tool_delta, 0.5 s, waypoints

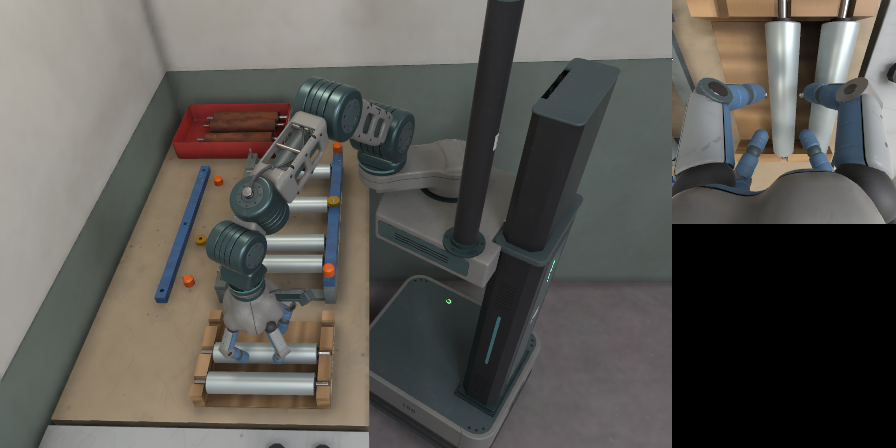R -184 850 545, 0 100 0, -74 0 -67, 69, tips 0 -44 158, 45 0 158, 0 44 157, -44 0 157. Base. Camera 933, -4 71 71, 100 5 0

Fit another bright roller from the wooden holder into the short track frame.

R500499542500500500499i500500500m500500500r500500500 B500500500
